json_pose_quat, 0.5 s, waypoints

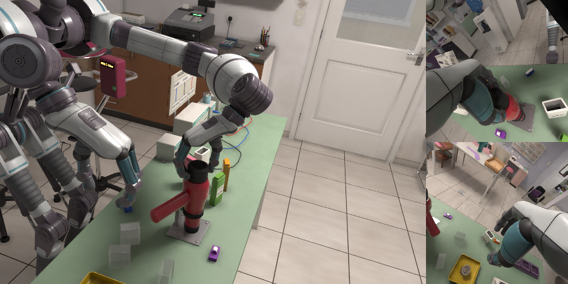R 632 -492 340, 0 0 -100, 100 0 0, 57, tips 21 19 153, 30 97 155, 5 96 155. L 708 -182 224, 0 -1 -100, 75 66 -1, 54, tips 20 -21 153, 31 -95 155, 5 -96 155. Camera 938 -929 740, -22 85 -48, 94 31 11
{"right": {"position": [0.632, -0.492, 0.340], "rotation": [0.001, 0.708, 0.706, 0.000], "gripper": 0.057, "thumb": [0.021, 0.019, 0.153], "index": [0.030, 0.097, 0.155], "middle": [0.005, 0.096, 0.155]}, "left": {"position": [0.708, -0.182, 0.224], "rotation": [0.001, -0.412, -0.911, 0.004], "gripper": 0.054, "thumb": [0.020, -0.021, 0.153], "index": [0.031, -0.095, 0.155], "middle": [0.005, -0.096, 0.155]}}

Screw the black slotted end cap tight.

{"right": {"rotation": [0.001, 0.707, 0.707, 0.000], "thumb": [0.022, 0.019, 0.153], "middle": [0.005, 0.097, 0.155]}, "left": {"position": [0.707, -0.183, 0.225], "rotation": [0.003, -0.057, -0.998, 0.001], "gripper": 0.069, "thumb": [0.021, -0.013, 0.153], "index": [0.030, -0.102, 0.155], "middle": [0.005, -0.104, 0.155]}}
